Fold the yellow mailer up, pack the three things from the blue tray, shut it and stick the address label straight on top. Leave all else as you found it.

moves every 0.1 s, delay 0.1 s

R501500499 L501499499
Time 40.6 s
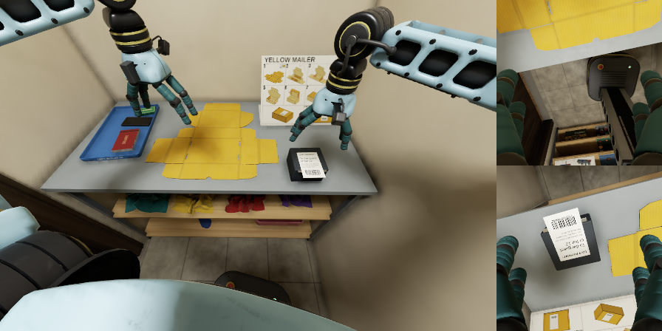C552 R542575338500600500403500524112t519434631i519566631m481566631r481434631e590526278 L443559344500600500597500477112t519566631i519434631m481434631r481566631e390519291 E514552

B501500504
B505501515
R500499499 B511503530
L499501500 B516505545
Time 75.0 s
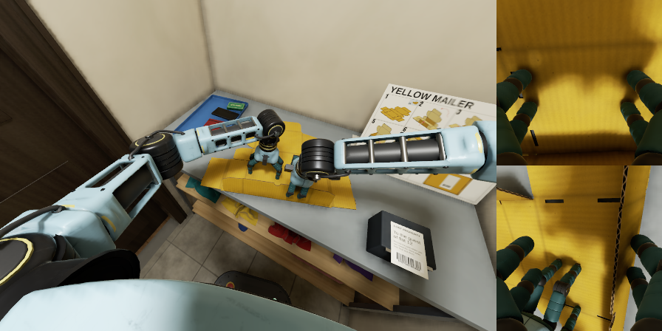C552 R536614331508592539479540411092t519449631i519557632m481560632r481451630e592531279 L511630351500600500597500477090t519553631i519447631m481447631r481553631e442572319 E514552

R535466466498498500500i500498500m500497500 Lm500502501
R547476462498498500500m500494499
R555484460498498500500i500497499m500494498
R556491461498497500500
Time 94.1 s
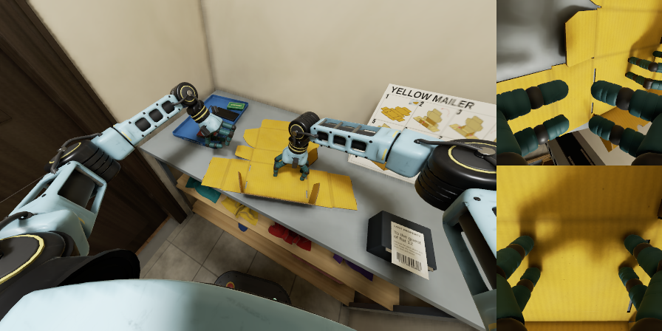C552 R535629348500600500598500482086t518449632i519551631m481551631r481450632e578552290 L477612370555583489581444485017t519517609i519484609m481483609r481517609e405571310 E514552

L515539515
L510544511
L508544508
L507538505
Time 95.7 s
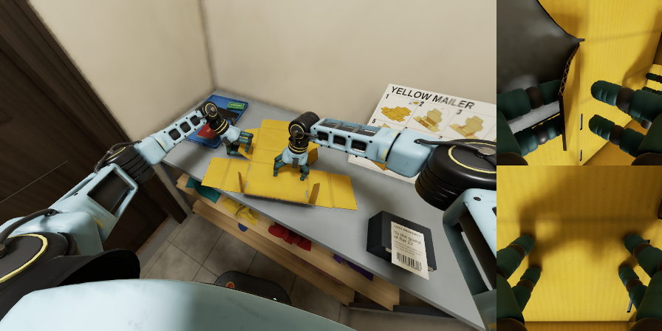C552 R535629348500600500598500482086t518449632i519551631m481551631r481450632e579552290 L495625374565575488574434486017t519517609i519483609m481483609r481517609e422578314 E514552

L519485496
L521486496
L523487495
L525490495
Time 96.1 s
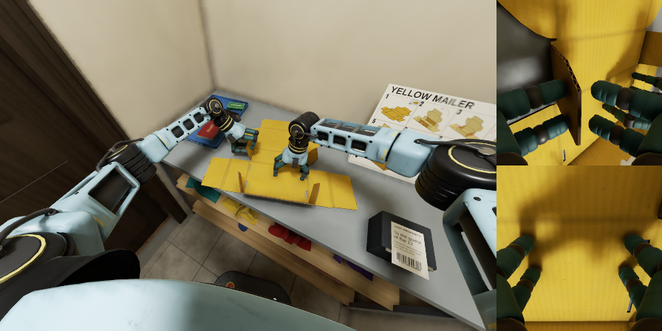C552 R535629348500600500598500482086t518449632i519551631m481551631r481450632e578552290 L500622373565575487573433486018t519517609i519483610m481483609r481517609e423578315 E514552

L525493495
L526497495
L526501495
L525506495i500501499
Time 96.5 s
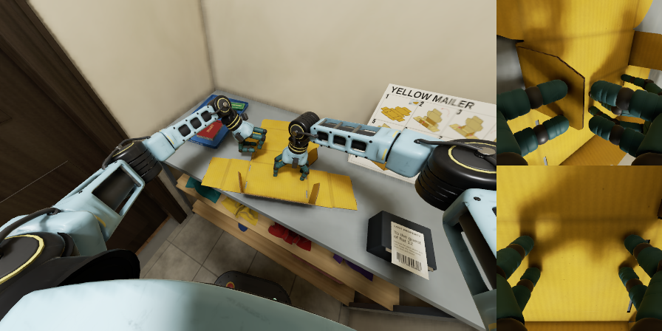C552 R535629348500600500598500482086t518449632i519551631m481551631r481450632e578552290 L507619371565575487573433486018t519517609i519483609m481483609r481517609e427577316 E514552

L522509496
L519511496
L516512497
L513512497
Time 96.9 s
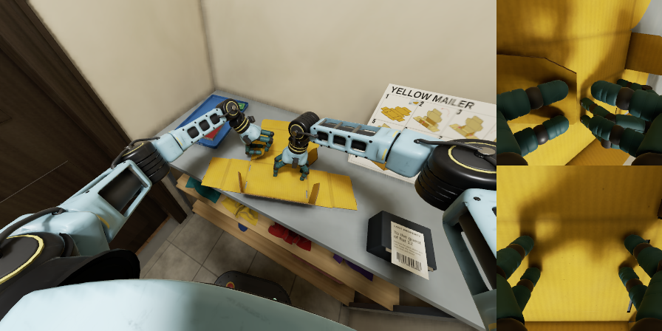C552 R534629348500600500598500482086t518449632i519551631m481551631r481450632e578552290 L514622370565575487573433486017t519517609i519484609m481483609r481517609e431578316 E514552

L509509497
L499491497501500501500
L488471495501500503500
L471459493501500505500
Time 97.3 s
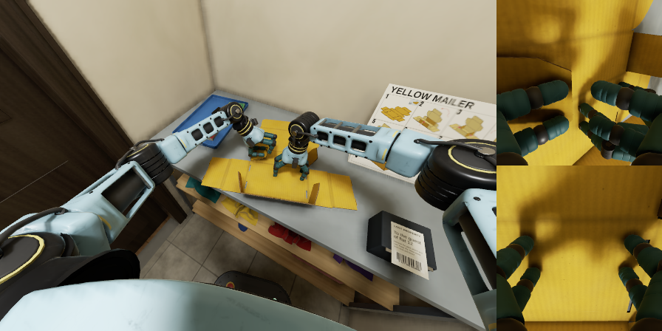C552 R534629348500600500598500482086t518449632i519551631m481550631r481450632e578552290 L516623369565575487574434486017t519517609i519484609m481483609r481517609e433578316 E514552

L457459489501500506500
L442470485501500507500
L432482481501500507500
L425491478500500507500
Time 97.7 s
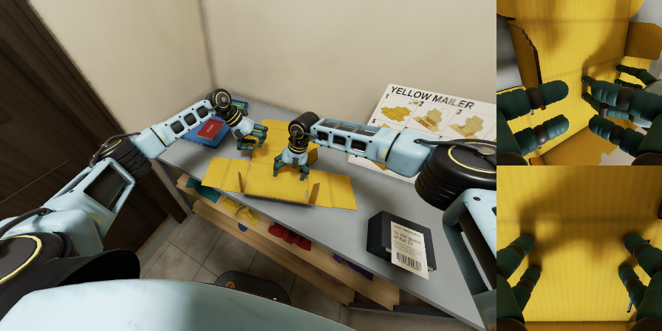C552 R534629348500600500598500482086t518449632i519551631m481550631r481450632e578552290 L503611366560579490578439485017t519517609i519484609m481483609r481517609e421574315 E514552

L422496477500500507500
L421498477500501508500
L422499477500501508500
L425506478500501508500
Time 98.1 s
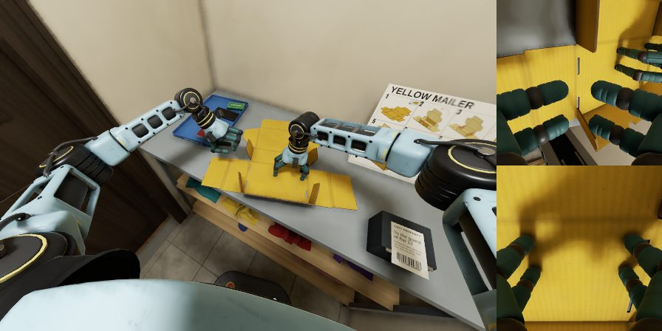C552 R535629348500600500598500482086t518449632i519551631m481551631r481450632e579552290 L479610359555583491582445485017t519517609i519484609m481483609r481517609e402572308 E514552

L432516480500501508500
L450534485500501508500
L470547490500501507500
L487542495500501506500
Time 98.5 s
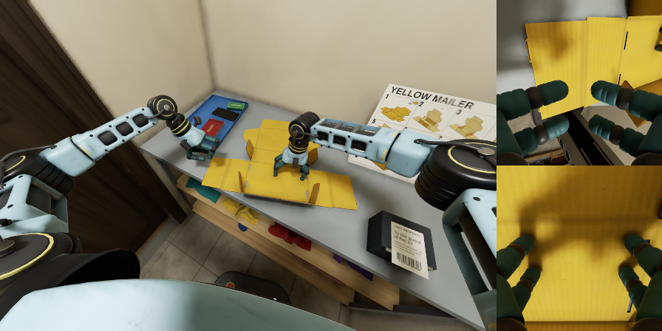C552 R535629349500600500598500482086t518449632i519551631m481551631r481450632e579552290 L458618354547588492586452484017t519517609i519484609m481483609r481517609e388568296 E514552

hold
L499511499500500502500
hold
hold
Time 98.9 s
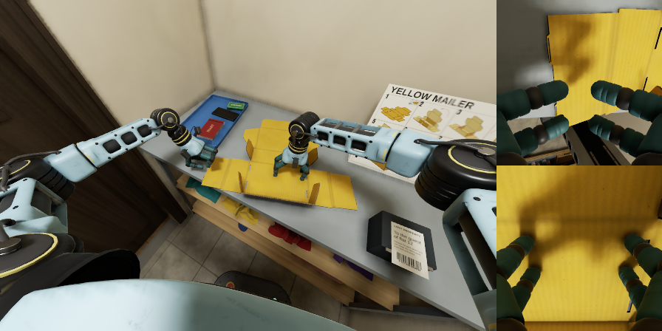C552 R535629349500600500598500482086t518449632i519551631m481551631r481450632e579552290 L457624353545589491587454483017t519517609i519484609m481483609r481517609e388570296 E514552

hold
L501511500
L502521500
L502527500
L502525500
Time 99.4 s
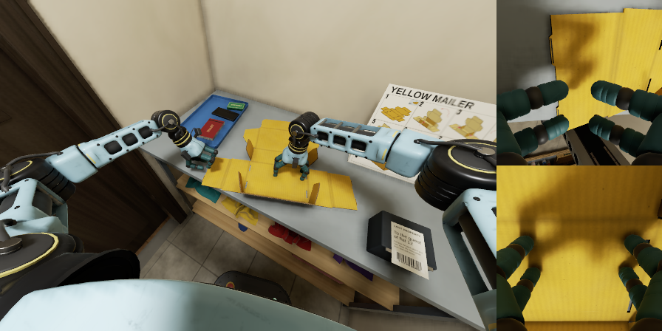C552 R535629349500600500598500482086t518449632i519551631m481551631r481450632e579552290 L457627353545589491588455483017t519517609i519484609m481483609r481517609e389570296 E514552

L503517499
L505510499
L506505499
L507502498
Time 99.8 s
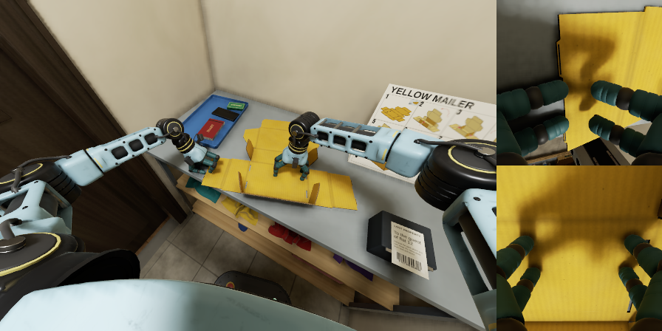C552 R535629349500600500598500482086t518449632i519551631m481551631r481450632e579552290 L458633353545589491588455483017t519517609i519483608m481483609r481517609e390573296 E514552

L507500498i500500501
L506498498500500499500m500500501
L505495499499500495500
L505493499498500491500
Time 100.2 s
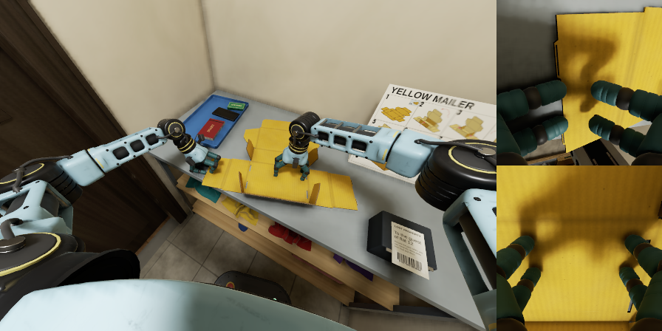C552 R535629349500600500598500482086t518449632i519551631m481551631r481450632e579552290 L459633353544589492588455484019t519517609i519482609m481482609r481517609e390573296 E514552

L505490499497500486500i500503500m500503500
L505487499497500483500
L506484499497500483500i500505499m500505499
L508482498497500484500m500506498
